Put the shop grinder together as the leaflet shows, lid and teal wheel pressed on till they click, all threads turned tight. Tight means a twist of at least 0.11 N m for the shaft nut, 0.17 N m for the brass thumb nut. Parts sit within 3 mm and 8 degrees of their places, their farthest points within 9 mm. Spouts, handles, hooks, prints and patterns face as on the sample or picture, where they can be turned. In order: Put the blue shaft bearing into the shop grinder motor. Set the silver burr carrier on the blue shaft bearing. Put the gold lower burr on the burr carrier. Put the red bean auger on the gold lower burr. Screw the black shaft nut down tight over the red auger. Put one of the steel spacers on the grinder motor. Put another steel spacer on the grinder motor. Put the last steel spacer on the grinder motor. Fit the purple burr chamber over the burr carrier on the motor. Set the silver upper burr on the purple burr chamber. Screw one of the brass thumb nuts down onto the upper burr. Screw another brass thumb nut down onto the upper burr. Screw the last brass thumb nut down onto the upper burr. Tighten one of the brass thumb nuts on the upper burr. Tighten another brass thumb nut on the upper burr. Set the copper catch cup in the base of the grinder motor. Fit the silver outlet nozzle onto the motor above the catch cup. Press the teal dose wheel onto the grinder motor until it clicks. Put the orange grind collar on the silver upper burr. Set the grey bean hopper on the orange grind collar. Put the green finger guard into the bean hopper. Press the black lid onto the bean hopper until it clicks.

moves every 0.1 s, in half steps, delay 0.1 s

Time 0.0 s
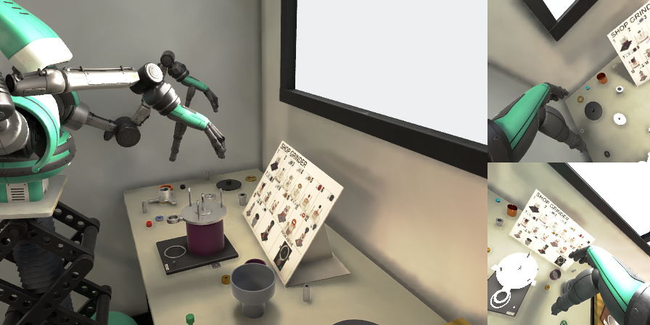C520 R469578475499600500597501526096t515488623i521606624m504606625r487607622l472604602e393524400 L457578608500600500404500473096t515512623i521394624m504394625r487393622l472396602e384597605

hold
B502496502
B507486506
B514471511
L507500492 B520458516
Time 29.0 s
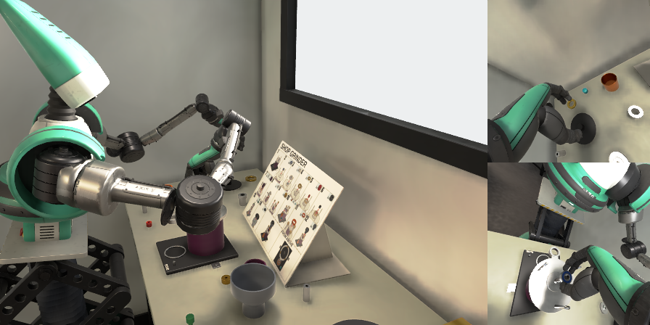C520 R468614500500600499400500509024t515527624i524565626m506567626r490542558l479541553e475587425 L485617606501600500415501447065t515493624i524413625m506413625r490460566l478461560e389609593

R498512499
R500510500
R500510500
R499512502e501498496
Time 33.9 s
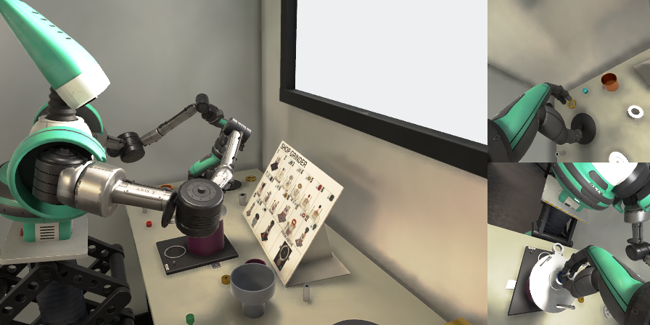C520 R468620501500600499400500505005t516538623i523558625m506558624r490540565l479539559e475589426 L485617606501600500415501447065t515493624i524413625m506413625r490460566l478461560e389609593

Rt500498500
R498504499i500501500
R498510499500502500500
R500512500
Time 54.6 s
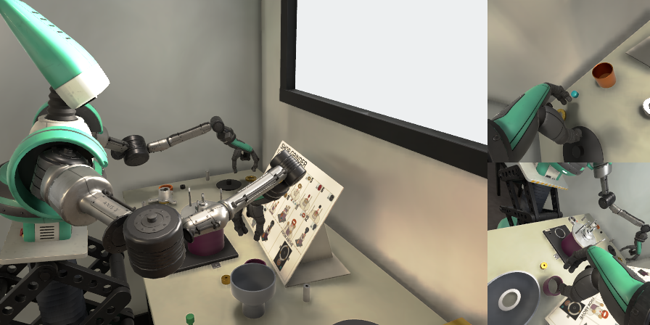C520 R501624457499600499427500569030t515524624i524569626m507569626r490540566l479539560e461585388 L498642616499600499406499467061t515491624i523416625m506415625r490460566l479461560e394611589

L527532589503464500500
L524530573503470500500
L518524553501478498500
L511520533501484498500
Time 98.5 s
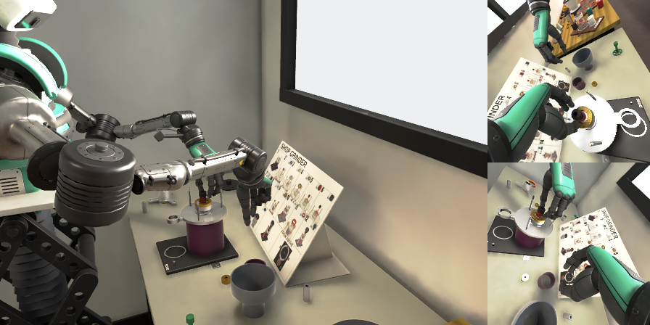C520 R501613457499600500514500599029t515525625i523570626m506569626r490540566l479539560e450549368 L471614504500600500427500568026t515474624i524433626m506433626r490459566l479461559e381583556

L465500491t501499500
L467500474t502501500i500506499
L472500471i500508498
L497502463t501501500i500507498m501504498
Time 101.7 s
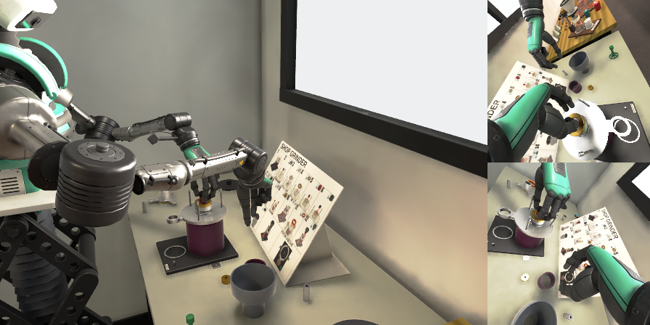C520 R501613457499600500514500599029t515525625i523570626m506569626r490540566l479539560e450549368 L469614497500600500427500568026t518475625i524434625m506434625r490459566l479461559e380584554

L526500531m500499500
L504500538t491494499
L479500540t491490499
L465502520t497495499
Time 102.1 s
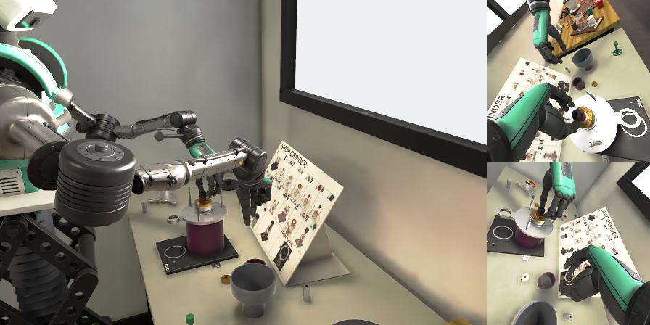C520 R501613457499600500514500599029t515525625i523570626m506569626r490540566l479539560e450549368 L470614504500600500427500568026t515474624i524433625m506433625r490459566l479461559e381583556

L465498491t501500500
L467500474i500505499
L472500471i500508499
L497502463i499507499
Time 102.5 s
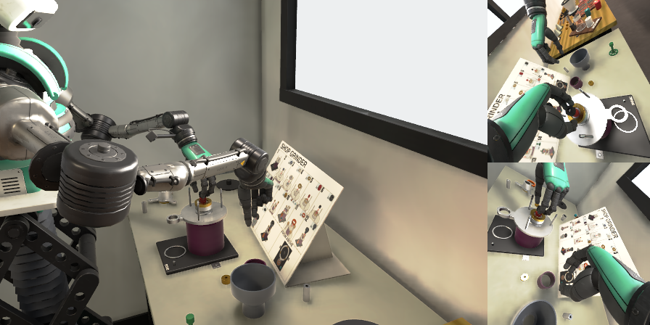C520 R501613457499600500515500599029t515525625i523570626m506569626r490540566l479539560e450549368 L465614502501600500427501568028t514473624i524431626m506428627r490459566l479461559e376583558

L525502461i500502500m501507498
L536500483i500499500
L529498509m500501500
L528498526
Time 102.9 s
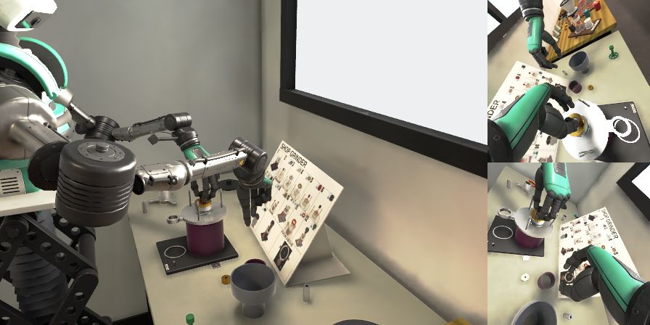C520 R501613457499600500514500599029t515525625i523570626m506569626r490540566l479539560e450549368 L469615497500600500427500568026t518475625i524434625m507434625r490459566l479461559e380584554

L526500531
L505500541t490494499
L479500540t491490499
L464500517t497495499
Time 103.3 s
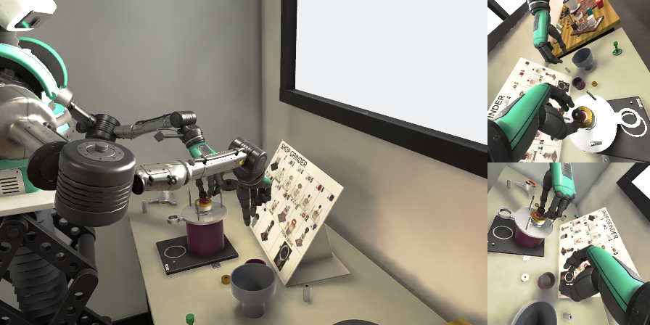C520 R501613457499600500514500599029t515525625i523570626m506569626r490540566l479539560e450549368 L471614504500600500427500568026t514474624i524434625m506434625r490459566l479461559e381583556

L467498490t501500500
L467500474
L470502474i500507499
L476502482t501501500i499506499
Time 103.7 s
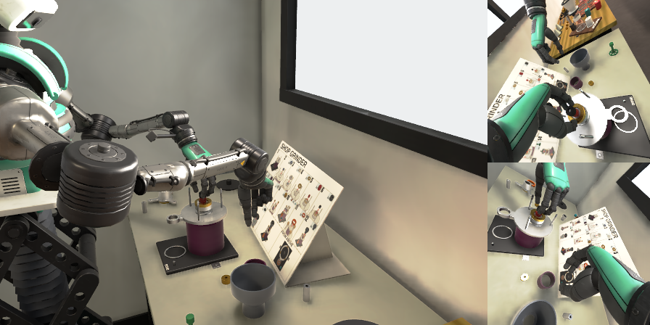C520 R501613457499600500515500599029t515525625i523570626m506569626r490540566l479539560e450549368 L465614502501600500427501568028t514473624i524432626m506428627r490459566l479461559e376583558

Li500501500m501507498
Lm500508497
Lm500509497
Li500499500m499510497
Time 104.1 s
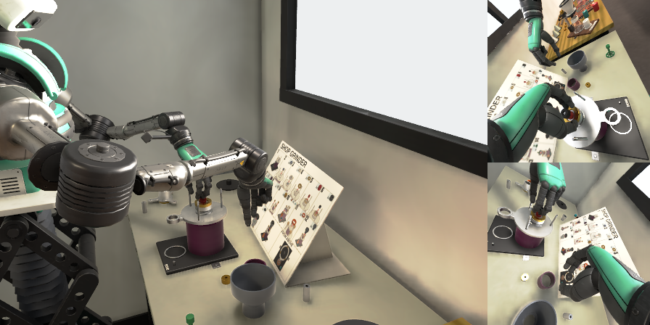C520 R501613457499600500515500599029t515525625i523570626m506569626r490540566l479539560e450549368 L463614501501600500427500568027t515473624i524434625m507428627r490459566l479461559e375584558

Lm499511497
hold
L502500501m499511496
L517500486m499512496
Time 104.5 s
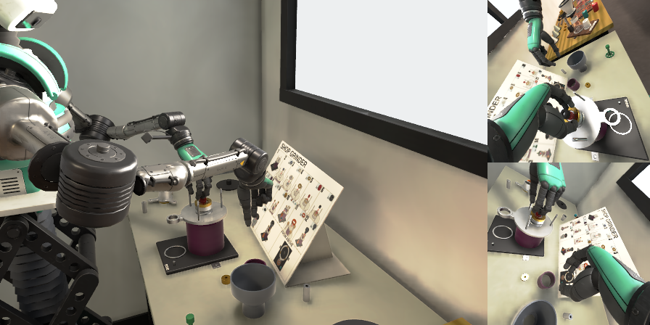C520 R501613457499600500515500599029t515525625i523570626m506569626r490540566l479539560e450549368 L463614500500600500427500568027t515473624i524433625m507430626r490459566l479461559e375584558

L535500472
L537498487m500508497
L531500510m500498501
L528498526m500493503
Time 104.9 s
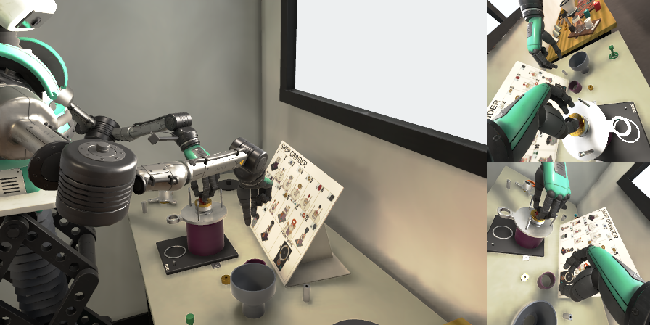C520 R501613457499600500514500599029t515525625i523570626m506569626r490540566l479539560e450549368 L469615498500600500427500568023t518475625i524433625m506441622r490459566l479461559e380584554

L526500531t494497500
L504500538t491494499m500495501
L477500539t491490498
L463502518t498495499
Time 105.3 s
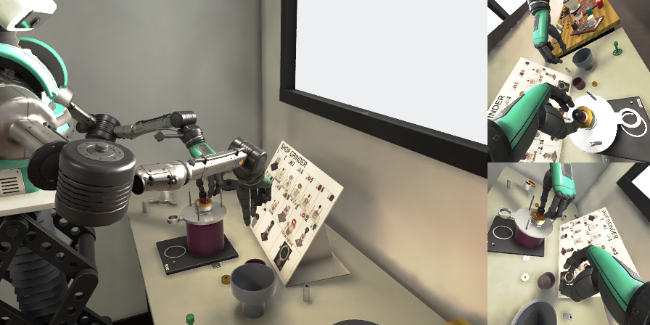C520 R501613457499600500514500599029t515525625i523570626m506569626r490540566l479539560e450549368 L471614504500600500427500568026t514474625i524433625m506434625r490459566l479461559e381583556

L465500491t501500500
L467500474i500506499
L475500471i500508498
L497502461t501501500i499508498
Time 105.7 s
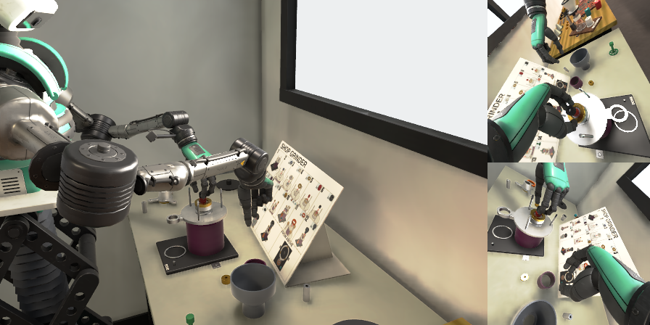C520 R501613457499600500515500599029t515525625i523570626m506569626r490540566l479539560e450549368 L465614503501600501426501568028t514472624i524431626m505428626r490459566l479461559e376584558

L524500460i499502500m501507499
L534498482i500499500
L531500510i500498501m500501500
L528500526
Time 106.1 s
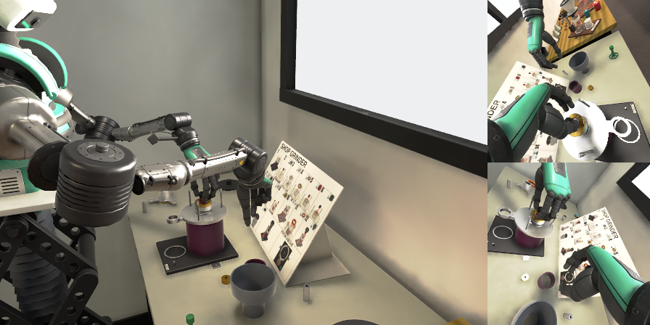C520 R501613457499600500514500599029t515525625i523570626m506569626r490540566l479539560e450549368 L469615497500600500427500568026t518475625i523434625m506434625r490459566l479461559e381584554

L525500532t495497500m500499500
L503498539t491494499
L479498543t489491499
L466502518t496495499
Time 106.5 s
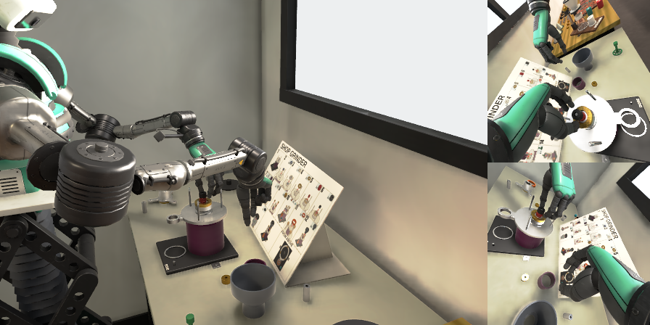C520 R501613457499600500514500599029t515525625i523570626m506569626r490540566l479539560e450549368 L470614504500600500427500568026t515474625i524433626m506433625r490459566l479461559e381583556

L468500491t500499500
L468502475t502501500
L472502471i500508498
L496502462i500507498
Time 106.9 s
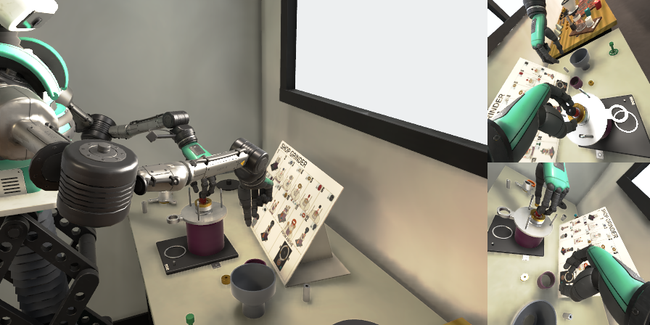C520 R501613457499600500515500599029t515525625i523570626m506569626r490540566l479539560e450549368 L465614503501600500426501568028t514472624i524431626m505428626r490459566l479461559e376584558

L523500461i500502499m501507498
L536498483i500499500
L531498510i500498501m500501500
L528500526
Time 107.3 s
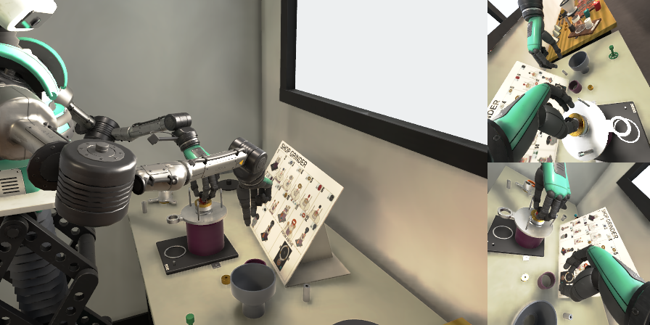C520 R501613457499600500514500599029t515525625i523570626m506569626r490540566l479539560e450549368 L469615497500600500427500568026t518475625i524434625m506434625r490459566l479461559e380584554

L526500531
L504500538t491494499
L480498541t489491499
L465502520
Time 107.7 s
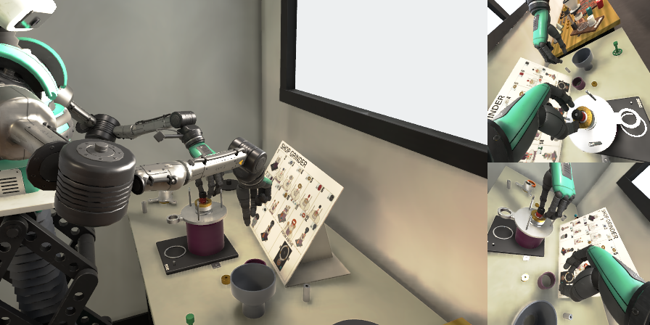C520 R501613457499600500514500599029t515525625i523570626m506569626r490540566l479539560e450549368 L470615504500600500427500568026t515475625i524433626m506434625r490459566l479461559e381583555

L467500493t500499500
L468500475t502501500
L472500474502494501500t503502500i499508498
L494502482500458503500i499508498
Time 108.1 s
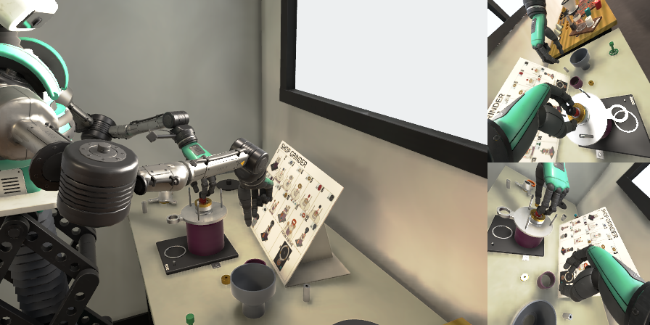C520 R501613457499600500515500599029t515525625i523570626m506569626r490540566l479539560e450549368 L466614503501600501426501568028t514472624i524431626m505428627r490459566l479461559e376584558

L521502494499416502500i500502499m501507498
L521500500500392500500i500499501m501508498
L511498499500394500500
L503498500501430498500m499500500
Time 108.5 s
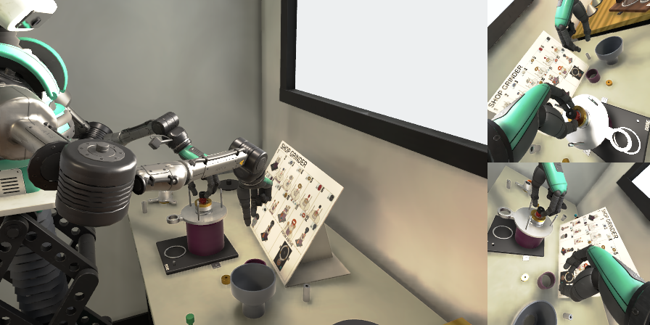C520 R501613457499600500514500599029t515525625i523570626m506569626r490540566l479539560e450549368 L467615502500600500402500518024t515473624i524434625m507434625r490459566l479461559e375589552

L501500498501470498500m499498500
L500500500
hold
hold
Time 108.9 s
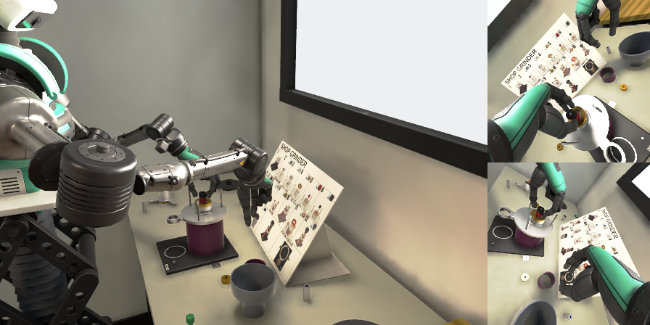C520 R501613457499600500514500599029t515525625i523570626m506569626r490540566l479539560e450549368 L468615501500600500400500496025t515473624i523433626m506433625r490459566l479461559e375592545

hold
L500500500500502500500t500497500i500504499m500502500
Lt500495500i500506499m500504500
L500498500500502500500i500506500
L500498500500504500500t500496500m500504500
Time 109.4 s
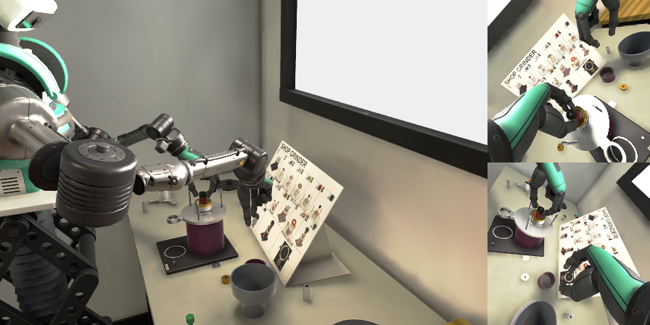C520 R501613457499600500515500599029t515525625i523570626m506569626r490540566l479539560e450549368 L468615501500600500400500497020t515471624i523437625m506435625r490459566l479461559e375592546

Lt500501500i500499500m500504500
L500500500500506500500m500504500
L500500500500516500500t501490497i499506498m500503498r500500499l500500499
L500500500500528500500t501481494i499511497m500506496r500500497l501500497
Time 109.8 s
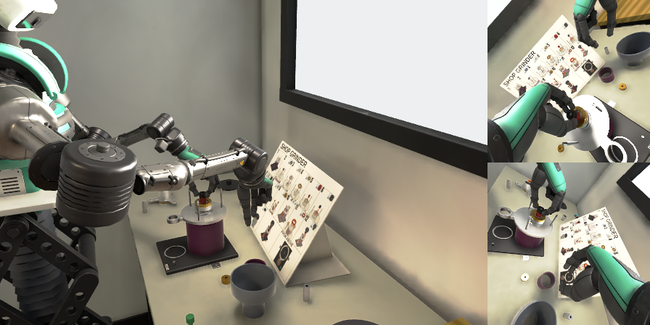C520 R501613457499600500515500599029t515525625i523570626m506569626r490540566l479539560e450549368 L468615501500600501400500500018t515471625i524438625m506438626r490459566l479461559e375592546

L499500502500534500500t501487497i499508499m500504498
L500498500500536500500t501486496i499508498m500505498r500500497
L500498500500538500500t500484495i498509497m500506498r500500497l501500498
L500500500498538499500t499482494i498510496m500507497l500500498
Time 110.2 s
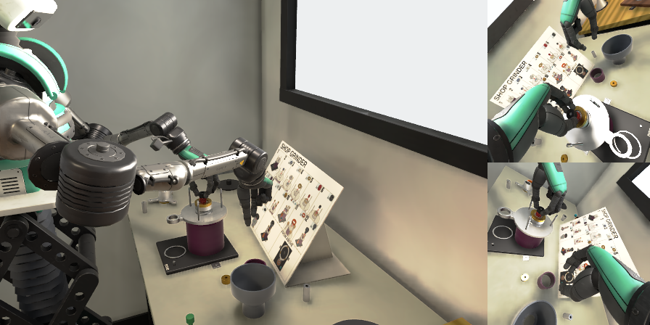C520 R501613457499600500515500599029t515525625i523570626m506569626r490540566l479539560e450549368 L468615502500600501402500521014t517468624i524440626m506439625r490459563l479461557e375589550

L500500500498538499500t498481493i498511496m500508497r500500497l500500498
L500498500500536500500t498478492i498512496r500500497l500500498
L500498500500536500500t497476490i498513495m500510495l500499498
L500500500500536500500t497476490r500499497l500499498
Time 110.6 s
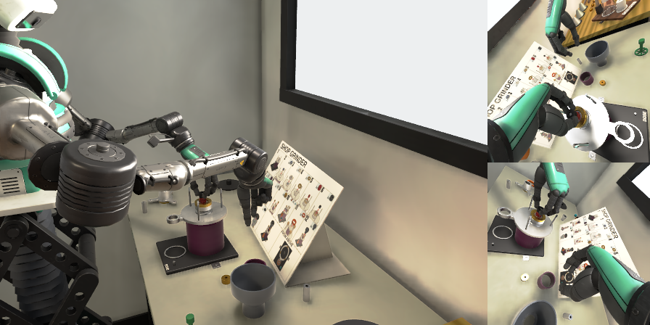C520 R501613457499600500515500599029t515525625i523570626m506569626r490540566l479539560e450549368 L468615501501600501411500546012t519467624i524441625m506439625r490460560l479461554e376586555

L500500500500538500500t496476490l500499498
L500498500500536500500m500510496
L502498501499528502500
L502498501499518502500t494477491r499499499l500499499
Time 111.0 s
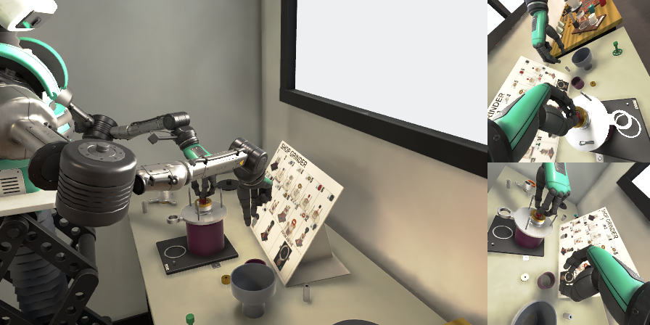C520 R501613457499600500515500599029t515525625i523570626m506569626r490540566l479539560e450549368 L468615501501600501426500567010t520466624i524442625m506439624r490459557l479459552e378583557

L503498500500514500500
L503498500500512500500t492477491
L502498501500512500500
L502498501500512500500
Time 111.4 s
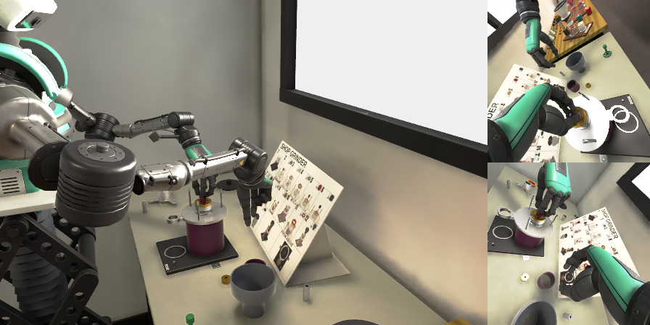C520 R501613457499600500515500599029t515525625i523570626m506569626r490540566l479539560e450549368 L468615501500600500434500575010t521466624i524443625m506439624r490458556l478458551e380582557

Lt491477490i497510496r500499499
hold
hold
L503498500500502500500t494488496i499505498m500506498
Lt501500500i501500500m500501500r500501500
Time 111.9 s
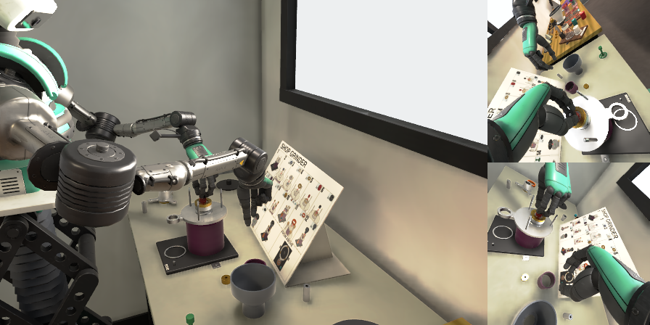C520 R501613457499600500515500599029t515525625i523570626m506569626r490540566l479539560e450549368 L467615501500600500438500579010t520466624i523442625m506439625r490457556l478458551e381582557

L503500500500504500500t500501500i501499500m500499500
L502500501500498500500t500501500i500499500m500498500
L500500500500466500500t498501500i500498500m500497500
L500500500502432501500t498502500i500497500m500497500
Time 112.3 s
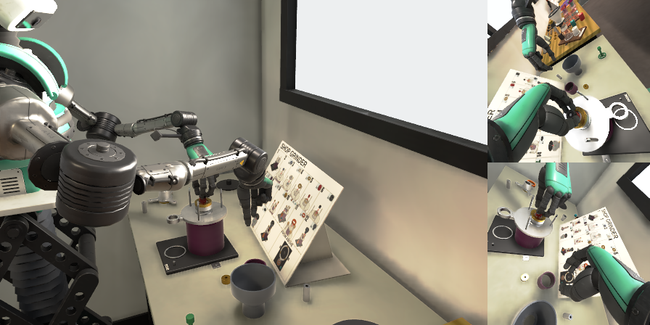C520 R501613457499600500515500599029t515525625i523570626m506569626r490540566l479539560e450549368 L468615501500600500439500579014t522468624i524441625m505438625r490458556l478458551e381582557

L500498500500412500500t496505500i500494500m500496500r500501502l500501503e470532477
L500498500500410500500t494505500m501498500r500501506
L500498500500408500500t496503500r500501505l501502506
L500500497500414500500t497501500m501499500l500501504
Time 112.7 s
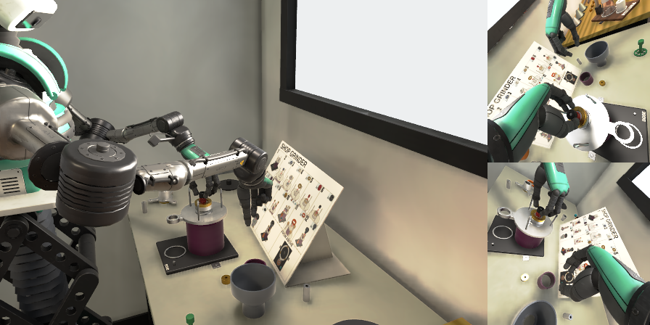C520 R501613457499600500515500599029t515525625i523570626m506569626r490540566l479539560e450549368 L468615502500600500407500536023t518472624i524435625m506434625r490459558l478459553e376587553

L500500497501444498500i499499500r500500505l500500503
L498500499503476500500l500500502
Lr500500504
Ll501500501
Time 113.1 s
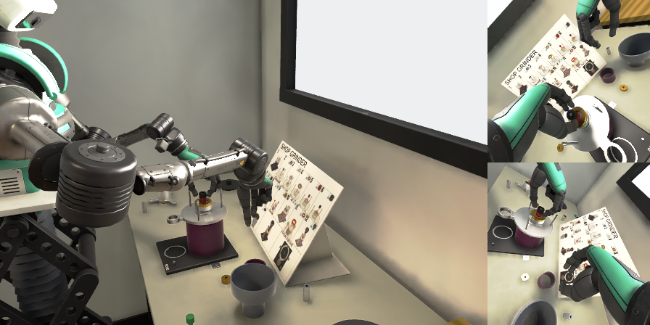C520 R501613457499600500515500599029t515525625i523570626m506569626r490540566l479539560e450549368 L468615501501600500400501496025t515474624i524433625m506433625r490460564l478460557e375592546

Ll501500501
hold
Lt500497500i500502500m500502500l500501501
L500500500500502500500t500495500i500504500m500504500
Lm500504500
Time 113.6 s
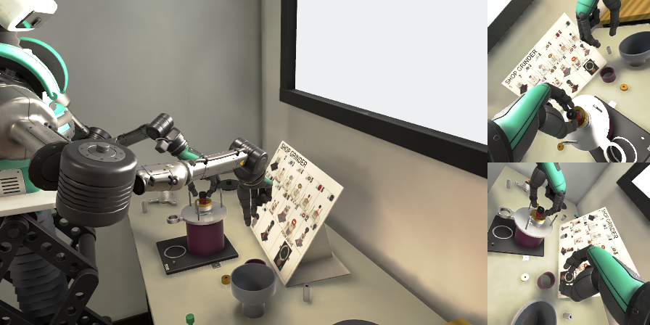C520 R501613457499600500515500599029t515525625i523570626m506569626r490540566l479539560e450549368 L468615501500600501400500496023t515472624i523434625m506434625r490460566l479461559e376592546

L500500500500504500500t500496500i500504500m500505500
L500500500t500501500i500504500m500505500
L500500500500504500500i500504500m500499500
L500500500500506500500t500498499i500499500m500501499
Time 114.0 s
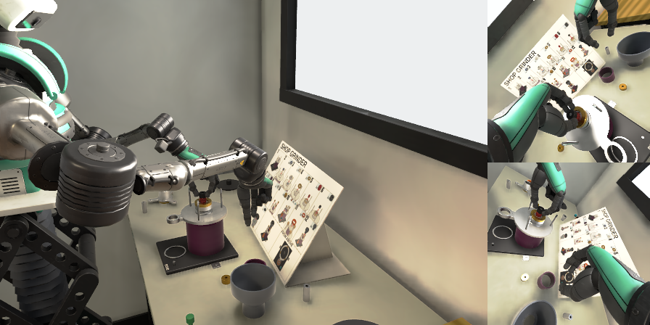C520 R501613457499600500515500599029t515525625i523570626m506569626r490540566l479539560e450549368 L468615501500600501400500498017t515470625i524439625m507438626r490460566l478461559e376592546

L499500502500518500500t501487497i499504499m499506498r500500499l501500499
L499500502500532500500t501479493i499508497m499511496r500500497l501499497
L499500502500540500500t501482494i499508497m499509496
L502498501500540500500t500482494i499508497m500510496r500500497
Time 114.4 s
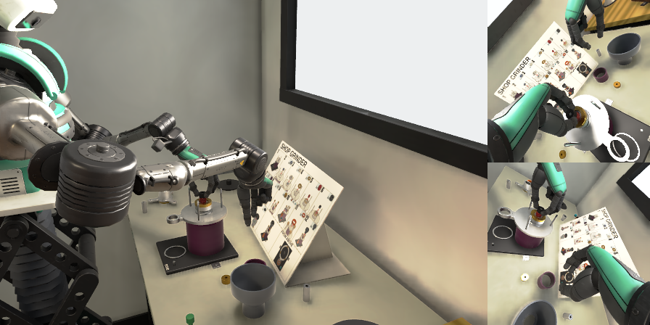C520 R501613457499600500515500599029t515525625i523570626m506569626r490540566l479539560e450549368 L468615501500600501401500514014t517467624i524440625m506438625r490460564l479461557e375590549

L502498501500540500500t499481494i498508497m500510496r500500497l501500498
L500498500498542499500t498480493i498510497m500510496l500500498
L500498500498542499500t498478491i498511496r500500497l500500498
L498498499499542502500t497475490i498513495m500511495r500500497l500500498
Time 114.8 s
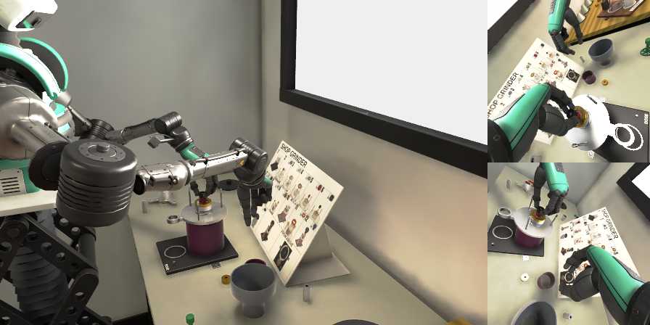C520 R501613457499600500514500599029t515525625i523570626m506569626r490540566l479539560e450549368 L468615502501600501409500542013t519467624i523439625m505440625r490460561l479460555e376587554

L500498497500542500500t496473489i498514495m500512495l500499498
L500500497500540500500m500512494r500499497l500499498
L500498497500530500500t493474489l500499498
L498498496499520502500t491475489
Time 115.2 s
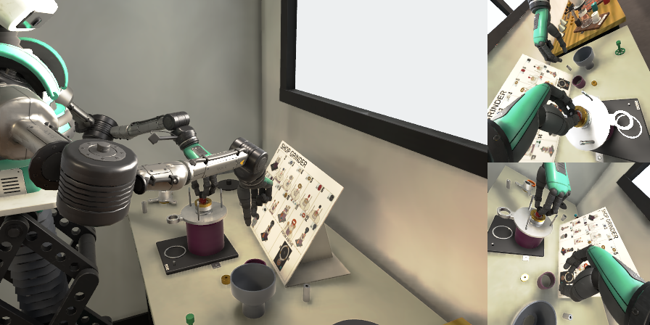C520 R501613457499600500514500599029t515525625i523570626m506569626r490540566l479539560e450549368 L468615502501600501424500565010t522466624i523439625m504441624r490459558l478459552e378584557

L498498496499516502500
L498498496500516500500t490475489r499499499l500499499
L498500499500500500500
Lt488475489r500499499
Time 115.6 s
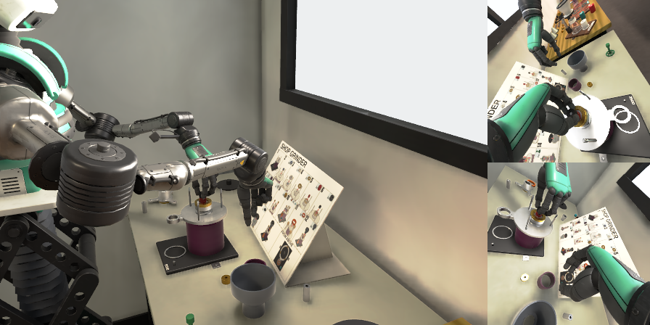C520 R501613457499600500515500599029t515525625i523570626m506569626r490540566l479539560e450549368 L468615502501600501431500573010t522465624i523439625m504441624r490459557l478458551e379582558

hold
hold
Lt487476488i498514494m502511494r500499500
Rt500501500i500499500 Lt489477490i498514495
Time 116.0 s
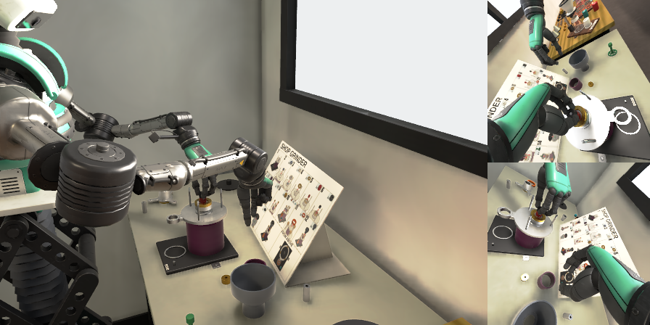C520 R501613457499600500515500599029t515525625i523570626m506569626r490540566l479539560e450549368 L468615502501600500429500570010t521465624i523439625m504441625r490458556l478458551e379583558

R501492498500502500500 Lt493489496i499507498m501505498
R505482497500506500500 L500498497500500500500t502499500i499500500m499501500r500501500
R514482493500512500500 Lt502500500i499499500m499499500
R523496488500520500500 Lt501500500i500498500m499498500
